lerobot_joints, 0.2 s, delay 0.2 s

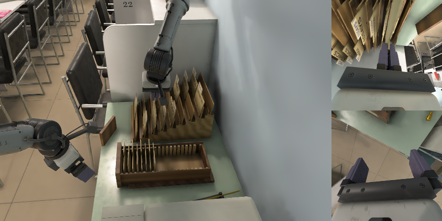R joints 56 17 -126 100 30 -38 30, 275 11 197, 2 39 -92, 100 -5 0, 94. L joints 30 67 -89 114 50 -71 21, 204 375 235, -28 16 -95, -63 -78 5, 3. Torso joints 683. Base. Camera 800 -163 780, -56 56 -61, 70 71 1
{"right_j1.pos": 56.4, "right_j2.pos": 16.7, "right_j3.pos": -125.6, "right_j4.pos": 100.1, "right_j5.pos": 30.2, "right_j6.pos": -38.5, "right_j7.pos": 29.6, "right_grip.pos": 100, "left_j1.pos": 29.8, "left_j2.pos": 66.7, "left_j3.pos": -89.4, "left_j4.pos": 114.4, "left_j5.pos": 49.5, "left_j6.pos": -70.6, "left_j7.pos": 20.7, "left_grip.pos": 3, "t1.pos": 682.6, "forward.pos": 0.0, "left.pos": 0.0, "turn_left.pos": 0.0}

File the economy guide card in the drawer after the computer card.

{"right_j1.pos": 56.4, "right_j2.pos": 16.8, "right_j3.pos": -125.6, "right_j4.pos": 100.2, "right_j5.pos": 30.3, "right_j6.pos": -38.4, "right_j7.pos": 29.6, "right_grip.pos": 100, "left_j1.pos": 34.7, "left_j2.pos": 53.8, "left_j3.pos": -86.3, "left_j4.pos": 106.2, "left_j5.pos": 52.1, "left_j6.pos": -78.9, "left_j7.pos": 21.5, "left_grip.pos": 0, "t1.pos": 682.5, "forward.pos": 0.0, "left.pos": -0.1, "turn_left.pos": 0.0}
